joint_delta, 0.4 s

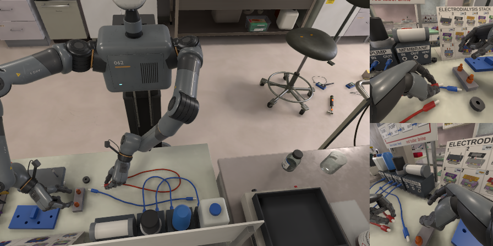R joints 83 75 -135 79 -148 -44 -74, 490 -324 953, -18 65 -74, 97 25 -1, 19, tips 26 20 124, 26 72 125, 6 40 65, -13 38 59. L joints 91 7 -134 99 5 -55 -170, 419 -173 901, 5 -56 -83, -100 -9 0, 0, tips 26 -39 123, 25 -63 126, 6 -40 65, -13 -38 59. Torso joints 794. Base. Camera 918 36 1937, -61 14 -78, 15 99 6

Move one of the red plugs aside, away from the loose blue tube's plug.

R500500500501500501500499t500500500i500500500m500500500r500500500 L506506457567351504519500t501486495i499512496m500500500r500500501 B500500500
